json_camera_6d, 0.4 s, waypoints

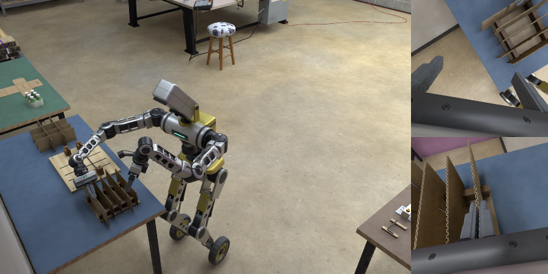R -571 302 1859, 49 86 -15, -79 36 -50, 2. L -334 195 1639, -39 76 52, 10 -53 84, 110. Base. Camera 1422, -1 -81 -58
{"right": {"position": [-0.571, 0.302, 1.859], "rotation": [0.372, -0.363, -0.854, -0.789, 0.361, -0.498], "gripper": 0.002}, "left": {"position": [-0.334, 0.195, 1.639], "rotation": [-0.915, -0.380, -0.132, 0.097, -0.527, 0.844], "gripper": 0.110}, "base": [0.000, 0.000, 0.000]}

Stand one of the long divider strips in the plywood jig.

{"right": {"position": [-0.572, 0.265, 1.832], "rotation": [0.373, -0.363, -0.854, -0.788, 0.361, -0.498], "gripper": 0.000}, "left": {"position": [-0.334, 0.195, 1.639], "rotation": [-0.915, -0.380, -0.132, 0.097, -0.527, 0.844], "gripper": 0.110}, "base": [0.000, 0.000, 0.000]}
